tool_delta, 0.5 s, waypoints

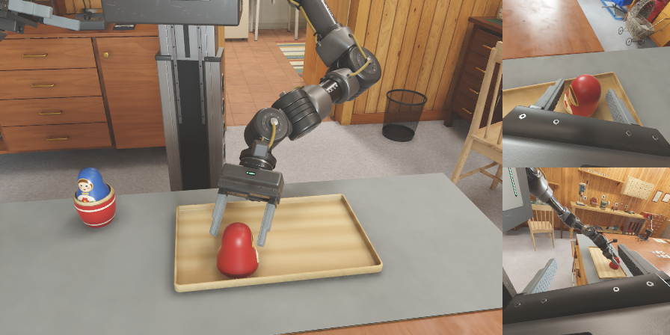R -380 183 836, 98 17 -9, -1 -40 -92, 110. L -16 474 529, -24 58 -78, -96 0 29, 76. Camera 1292, 1 54 84, 100 -2 0

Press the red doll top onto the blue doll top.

R500500500 L496500508500500500469
